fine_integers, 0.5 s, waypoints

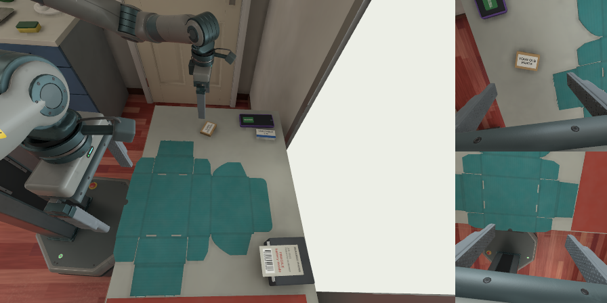R 497 -148 304, 0 0 -100, 0 -100 0, 128. L 626 278 172, 0 0 -100, 0 -100 0, 128. Base. Camera 704 -300 713, 3 56 -83, 100 6 8
49654,-14827,30352,-31411,-42,-71,12800,62600,27759,17210,-31400,1,30,12800,0,0,0

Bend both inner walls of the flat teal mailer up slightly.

49671,-14682,30365,-31456,-43,-82,12800,62599,27844,17193,-31416,5,34,12800,1659,-5809,666
